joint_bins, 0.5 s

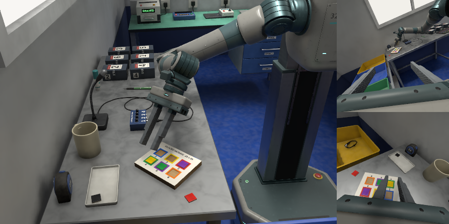R joints -36 54 49 128 -142 84 48, 396 -701 78, 49 -47 -74, -69 -72 0, 34. L joints 45 28 -22 115 -77 78 -44, 526 24 254, -8 -95 -31, -96 15 -23, 128. Torso joints 686. Camera 1110 -669 615, -86 3 -52, 6 100 -4

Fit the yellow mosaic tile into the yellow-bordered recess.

130 127 112 120 120 118 134 67 128 128 128 128 128 128 128 255 127
